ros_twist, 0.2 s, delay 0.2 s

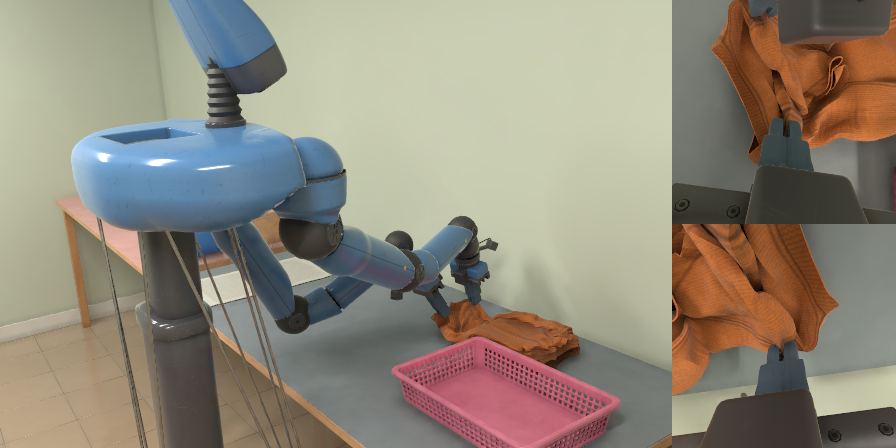R 732 51 68, 28 10 -95, -13 99 7, 3. L 608 37 68, 45 -24 -86, -19 -97 17, 4. Base. Camera -490 -1222 759, 51 82 -25, 84 -54 -6

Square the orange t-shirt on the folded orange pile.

right_twist: {linear: {x: 0.000, y: -0.005, z: 0.001}, angular: {x: 0.01, y: 0.04, z: 0.00}}
right_gripper: {position: 0.005}
left_twist: {linear: {x: -0.001, y: -0.004, z: 0.005}, angular: {x: 0.00, y: 0.00, z: 0.00}}
left_gripper: {position: 0.006}
cmd_vel: {linear: {x: 0.000, y: 0.000}, angular: {z: 0.00}}
